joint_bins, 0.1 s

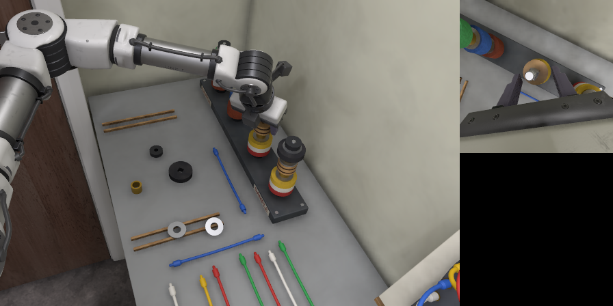R joints -41 100 94 100 -75 -74 110, 847 -66 935, 42 5 -90, 14 -99 1, 56. Torso joints 631. Base. Camera 250 -369 1555, 57 36 -74, 61 -79 8

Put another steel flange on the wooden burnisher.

121 130 126 139 121 129 132 136 128 128 128 128
